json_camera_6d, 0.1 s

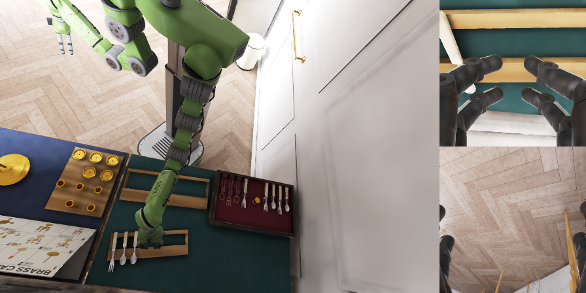R -824 -568 1096, -48 25 84, 27 95 -13, 126, tips 18 -74 147, 18 74 147, -18 74 147, -18 -74 147. L -299 421 903, -20 68 70, 98 7 21, 20, tips 18 18 147, 18 -18 147, -18 -17 146, -18 17 147. Base. Camera 1100, 22 -42 -88
{"right": {"position": [-0.824, -0.568, 1.096], "rotation": [0.831, -0.169, 0.530, 0.274, 0.954, -0.125], "gripper": 0.126, "thumb": [0.018, -0.074, 0.147], "index": [0.018, 0.074, 0.147], "middle": [-0.018, 0.074, 0.147], "ring": [-0.018, -0.074, 0.147]}, "left": {"position": [-0.299, 0.421, 0.903], "rotation": [-0.089, -0.725, 0.683, 0.976, 0.074, 0.206], "gripper": 0.020, "thumb": [0.018, 0.018, 0.147], "index": [0.018, -0.018, 0.147], "middle": [-0.018, -0.017, 0.146], "ring": [-0.018, 0.017, 0.147]}, "base": [0.000, 0.000, 0.000]}

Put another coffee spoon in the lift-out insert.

{"right": {"position": [-0.824, -0.568, 1.096], "rotation": [0.831, -0.169, 0.530, 0.274, 0.953, -0.126], "gripper": 0.126, "thumb": [0.018, -0.074, 0.147], "index": [0.018, 0.074, 0.147], "middle": [-0.018, 0.074, 0.147], "ring": [-0.018, -0.074, 0.147]}, "left": {"position": [-0.344, 0.433, 0.895], "rotation": [-0.110, -0.721, 0.685, 0.973, 0.061, 0.220], "gripper": 0.020, "thumb": [0.018, 0.018, 0.146], "index": [0.018, -0.018, 0.146], "middle": [-0.018, -0.017, 0.146], "ring": [-0.018, 0.017, 0.146]}, "base": [0.000, 0.000, 0.000]}
